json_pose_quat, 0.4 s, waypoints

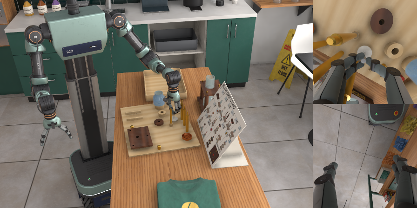R 457 -274 116, 0 0 -100, 0 100 0, 126, tips 0 -75 146, 12 74 147, -12 74 147. L 458 419 77, 1 0 -100, -95 -32 -1, 1, tips 0 10 145, 12 -9 146, -12 -8 146. Base. Camera 1953 -313 1230, -77 32 -55, 41 91 -4
{"right": {"position": [0.457, -0.274, 0.116], "rotation": [0.001, 0.000, -1.000, 0.000], "gripper": 0.126, "thumb": [0.000, -0.075, 0.146], "index": [0.012, 0.074, 0.147], "middle": [-0.012, 0.074, 0.147]}, "left": {"position": [0.458, 0.419, 0.077], "rotation": [0.003, -0.814, 0.581, -0.001], "gripper": 0.001, "thumb": [0.000, 0.010, 0.145], "index": [0.012, -0.009, 0.146], "middle": [-0.012, -0.008, 0.146]}, "base": [0.000, 0.000, 0.000]}

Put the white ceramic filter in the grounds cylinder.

{"right": {"position": [0.457, -0.275, 0.116]}, "left": {"position": [0.442, 0.434, 0.211], "rotation": [-0.007, -0.816, 0.578, 0.003], "gripper": 0.000, "thumb": [0.000, 0.005, 0.142], "index": [0.012, -0.004, 0.144], "middle": [-0.012, -0.003, 0.145]}}
